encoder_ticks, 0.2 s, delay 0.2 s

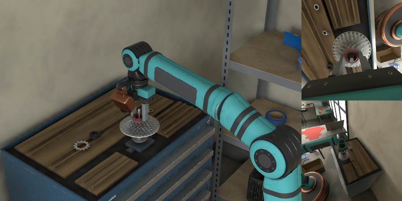R joints 30 8 77 0 95 -97, 644 -343 125, 0 0 -100, -92 40 0, 40. Camera 216 1048 1073, 23 -82 -52, -96 -26 -1
2395,2143,2922,2048,3126,943,40

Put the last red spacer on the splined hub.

2395,2144,2923,2049,3125,942,55
